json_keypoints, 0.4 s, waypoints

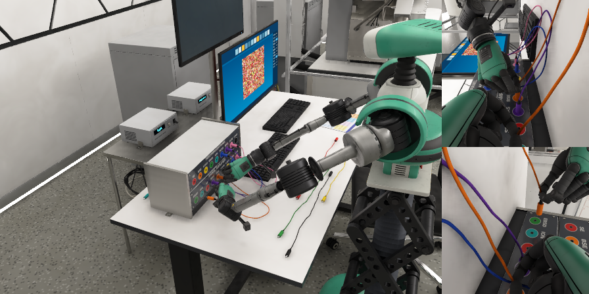R 644 36 60, 82 -6 -57, 9 100 2, 0, tips 18 42 106, 19 51 107, 7 45 63, -10 43 56, -22 42 51. L 606 196 69, 79 -25 -56, 10 95 -28, 0, tips 18 -40 107, 19 -52 109, 6 -45 62, -10 -43 56, -22 -42 51. Base. Camera -36 1357 1031, 41 -78 -48, -90 -43 -6
{"right": {"points": [545.2, 43.5, 128.0, 642.7, 26.4, 59.5, 644.5, 46.4, 59.9], "thumb": [17.7, 41.7, 106.0], "index": [19.4, 50.9, 106.7], "middle": [6.7, 45.0, 63.2], "ring": [-9.8, 43.2, 56.1], "little": [-21.5, 41.6, 50.7]}, "left": {"points": [511.4, 226.3, 137.0, 606.8, 205.5, 66.5, 604.7, 186.4, 72.2], "thumb": [17.9, -39.6, 107.0], "index": [19.0, -51.9, 108.6], "middle": [6.2, -45.1, 62.5], "ring": [-10.0, -43.2, 56.0], "little": [-21.8, -41.6, 51.0]}, "base": [0.0, 0.0, 0.000]}

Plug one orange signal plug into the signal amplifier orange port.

{"right": {"points": [561.1, 39.0, 128.4, 659.1, 21.5, 60.5, 660.9, 41.5, 61.0], "thumb": [22.8, 69.8, 81.7], "index": [26.4, 24.9, 83.8], "middle": [6.7, 45.0, 63.1], "ring": [-9.9, 43.3, 56.0], "little": [-21.4, 41.5, 50.9]}, "left": {"points": [513.2, 226.3, 136.1, 608.4, 205.4, 65.3, 606.3, 186.3, 71.0], "thumb": [18.6, -48.5, 101.7], "index": [21.2, -43.4, 103.2], "middle": [6.2, -45.1, 62.4], "ring": [-10.2, -43.1, 55.6], "little": [-21.2, -40.8, 51.7]}}
